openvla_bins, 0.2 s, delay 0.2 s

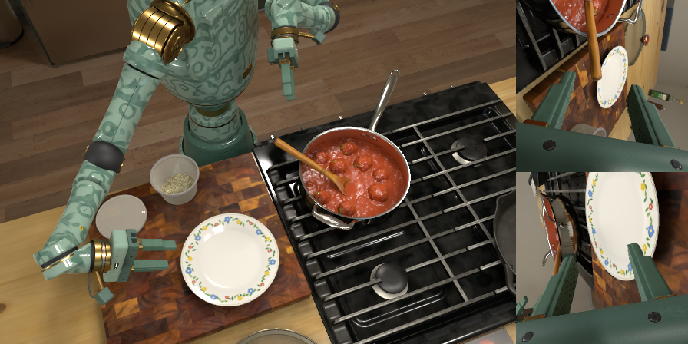R -196 177 947, 86 8 50, -38 75 54, 52. L 76 -194 1091, 7 100 -1, -19 0 -98, 54. Camera 1032, -1 -54 -84

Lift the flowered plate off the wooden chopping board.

126 139 140 146 133 125 111 125 153 130 130 107 124 106
